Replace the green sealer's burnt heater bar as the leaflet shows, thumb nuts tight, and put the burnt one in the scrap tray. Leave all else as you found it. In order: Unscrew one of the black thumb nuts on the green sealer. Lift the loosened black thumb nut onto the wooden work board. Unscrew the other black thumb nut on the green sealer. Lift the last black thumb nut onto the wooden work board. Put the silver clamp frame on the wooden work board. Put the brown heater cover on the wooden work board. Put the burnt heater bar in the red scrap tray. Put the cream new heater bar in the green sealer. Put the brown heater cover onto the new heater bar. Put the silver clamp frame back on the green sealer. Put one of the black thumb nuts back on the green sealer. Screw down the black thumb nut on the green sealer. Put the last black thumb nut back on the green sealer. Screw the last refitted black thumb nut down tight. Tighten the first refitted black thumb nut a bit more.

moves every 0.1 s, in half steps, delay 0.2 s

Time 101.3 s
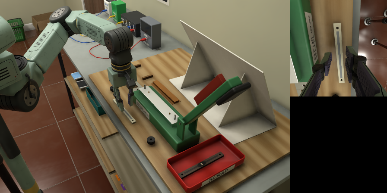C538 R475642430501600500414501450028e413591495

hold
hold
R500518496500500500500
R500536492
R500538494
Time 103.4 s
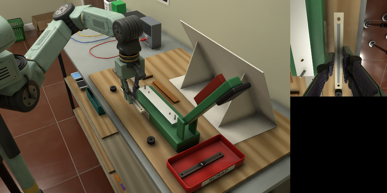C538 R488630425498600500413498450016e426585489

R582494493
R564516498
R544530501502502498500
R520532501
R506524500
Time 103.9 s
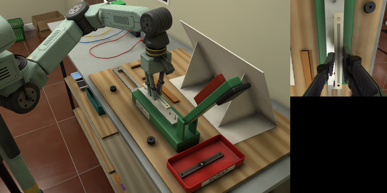C538 R506629423500600500413500450016e439584481

R500512500
hold
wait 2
R500502500
R500504500
R500506500
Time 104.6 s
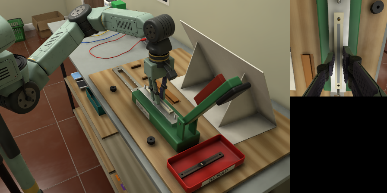C538 R507632423500600500413500450016e439585481

R500508500
R500508500
R500508500
R500508500
R500508500
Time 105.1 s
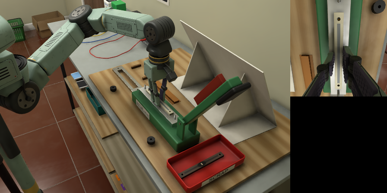C538 R507634423500600500413500450016e440586482

hold
R500500500
hold
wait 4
R500500500500500500512
hold
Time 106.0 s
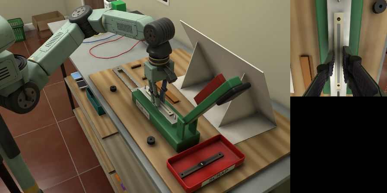C538 R507634423500600500413500450016e440587482

hold
hold
hold
R498492500
R500484502
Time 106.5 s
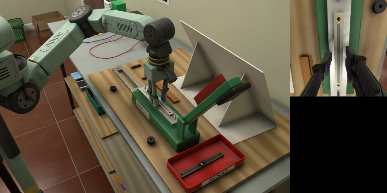C538 R507634423500600500413500450028e440587482

R504472510
R509464524498502502506
R516472552498504502500
R525486579
R529506597
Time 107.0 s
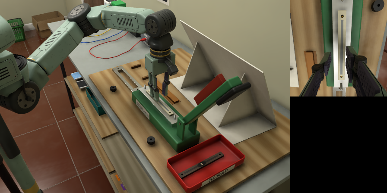C538 R509628429499600499412499452034e438585482

R527522605502498500500
R521540597504496500500
R513552586502498498500
R506556566
R502552546
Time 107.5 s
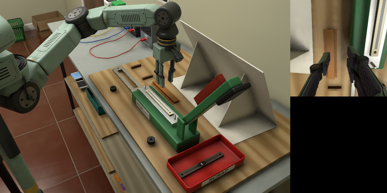C538 R515635454499600500413499451034e433591487

R501534524
R500516508
hold
hold
R500516500
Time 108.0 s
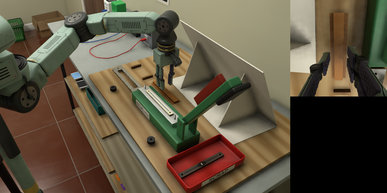C538 R515642460500600500413500451034e431595490

R500532500
R500536500
R500528500500500500484
R500516500
R500508500
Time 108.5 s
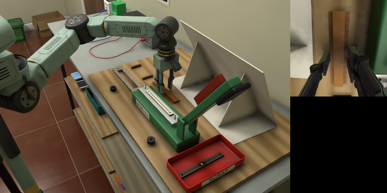C538 R515649460500600500413500451034e431598491

hold
hold
hold
hold
R500494500
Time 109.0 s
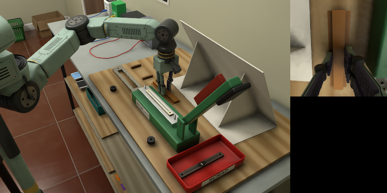C538 R515649460500600500413500451022e431598491

R500486498
R502462490
R501442478
R501430460
R498428446
R492434430500498500500
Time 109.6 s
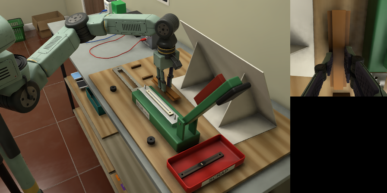C538 R515641457500600500413500451022e432593488

R483446422
R479456415502498500500
R475470417
R475486421
R478504433498502500500
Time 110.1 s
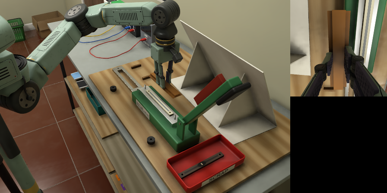C538 R512626438501600502414501450022e437583482

R482520451496502502500
R489530468
R495530484498500500500
R498522496
R500510500
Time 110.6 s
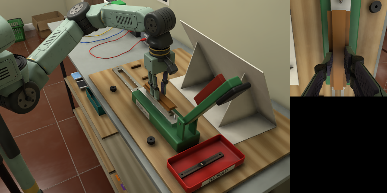C538 R507629424500600500413500450022e439584481

hold
R500500500
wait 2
R500502500
R500504500
R500506500
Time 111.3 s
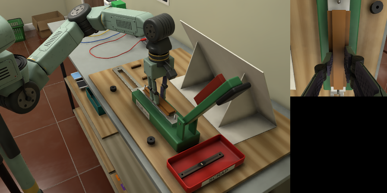C538 R507631423500600500413500450022e439585481

R500508500
R500510500
R500510500
R500508502
R500508502
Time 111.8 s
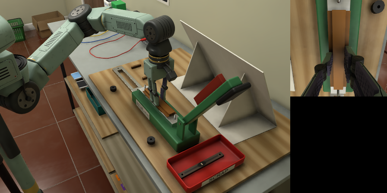C538 R507633423500600500413500450022e439586482

hold
R500500500
hold
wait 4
R500500500500500500512
hold
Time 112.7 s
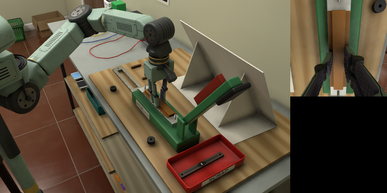C538 R507634424500600500413500450022e439586482

hold
hold
hold
R500494500
R500484500
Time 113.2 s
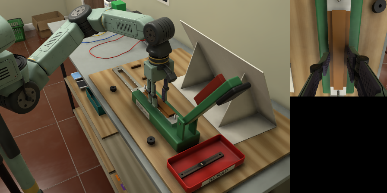C538 R507634424500600500413500450034e439586482

R496472506
R491464516500498500528
R481466537
R470476555498498500500
R460492571
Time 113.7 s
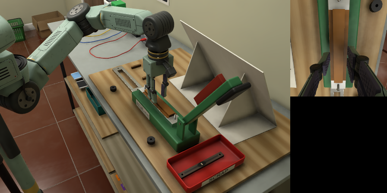C538 R506628426500600500414500450037e436583483

R453506582
R451518584500502502500
R451522586500504502500
R453524586
R451528588
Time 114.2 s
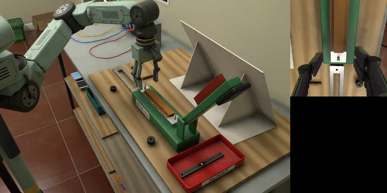C538 R494628446500600499413500450062e417588493

R453530588e419508519
R455532586e418498511
R457534583502500500500e426508508
R457536583
R462532573
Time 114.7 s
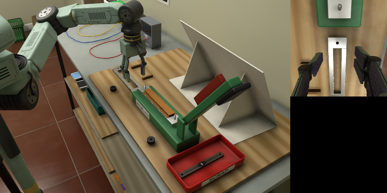C538 R482636468500600499413500451062e396592498

R472524557
R483514535
R492506514
hold
hold
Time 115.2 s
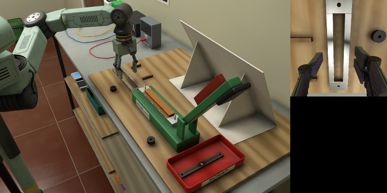C538 R474642483500600499413500451062e387597499

R502516498
R502532498
R502536498
R500530500500500500482
R498518500
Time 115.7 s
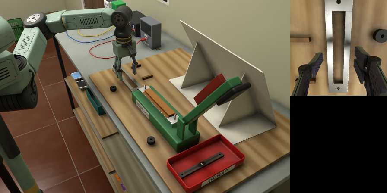C538 R475647483500600500413500451062e387599500

R500508500
hold
R500500500
hold
hold
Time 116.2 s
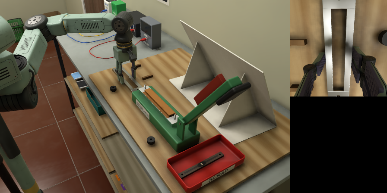C538 R475650483500600500413500451050e387600500

R500494500
R500484500
R502454496
R506426488
R513408468498500498500
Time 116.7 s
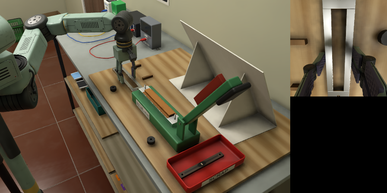C538 R475648483500600500413500451050e387598500

R522412449496500498500
R532428431
R541444417498500498500
R547462410498498498500
R551474408500498500500
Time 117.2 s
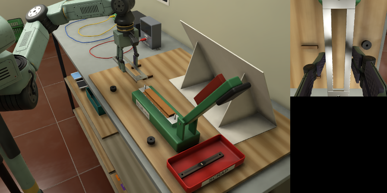C538 R480627470501600498413500451050e397586496

R553484406500498502500
R557488402502496500500
R557492400
R555496404502498500500
R553508410500502500500e593516467
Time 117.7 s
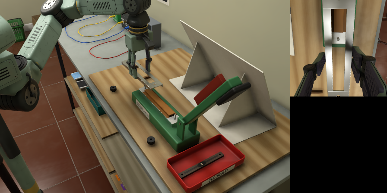C538 R494621445501600499414500448050e419578488

R547520418500504500500e589530471
R536536439500504500500
R523540461
R509534482500502500500
R504522494
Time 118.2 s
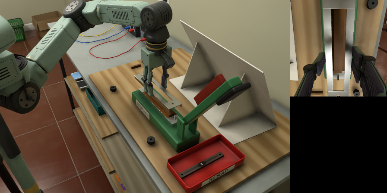C538 R506626425500600500414500450050e438582481

R500510500
hold
hold
hold
hold
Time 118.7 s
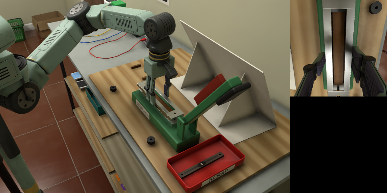C538 R507631423500600500413500450050e439583481

R500500502
R500504502
R500508500
R500508500
R500508500
R500508500
R500510500
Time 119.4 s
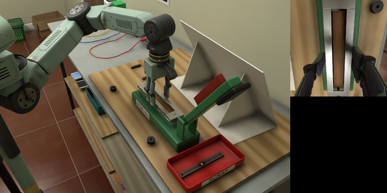C538 R507632424500600500413500451050e439584481

R500510500
R500510500
R500508500
R500508500
R500508500
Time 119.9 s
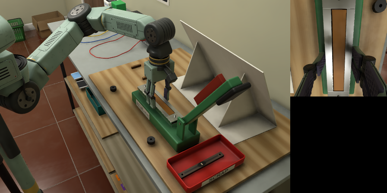C538 R507635424500600500413500450050e439585482

R500506500
hold
R500498500500500500500
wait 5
R498500500500500500512
hold
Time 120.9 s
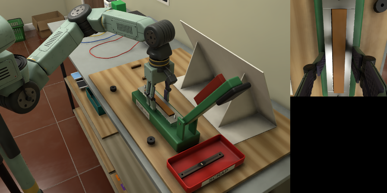C538 R507636424500600500413500450050e439585482

R500500500
hold
hold
hold
R500494500
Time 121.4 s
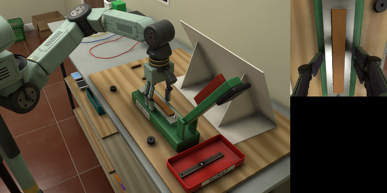C538 R507636424500600500413500450062e439585482

R500482500
R498470494500488500500
R491462482500466500500
R485464460500440500475e506478486
R478474437498422500500e517488481
R475490419498412500500e529498477
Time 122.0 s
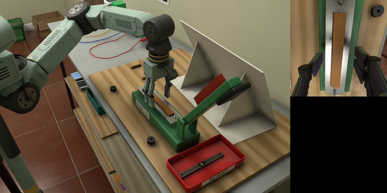C538 R506629421500600500423500436062e439581480

R475508405500408500500e543504469
R481528409500410500500e547510466
R489548420500416502500e553528468
R494556438500426502500e545528473
R499556454500438502500e531516479
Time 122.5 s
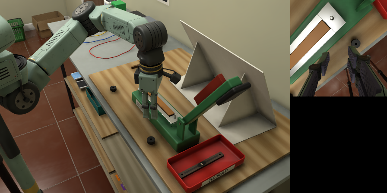C538 R500631399501600500490500400037e449582472

R499536474500458500500
R500518488
R500504498
R500500502498500500500
hold
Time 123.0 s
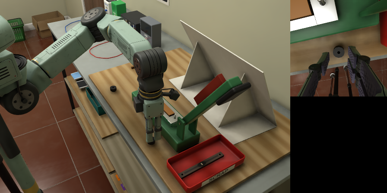C538 R500641391500600501529501404037e454584468

R500508500
R500524498
R500534498
R498534500
R498524500500500500484
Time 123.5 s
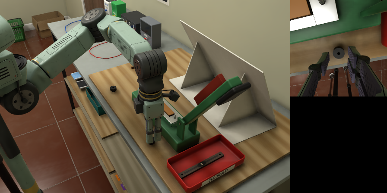C538 R500644391500600500530500404037e454586469

R500512500
hold
hold
hold
hold
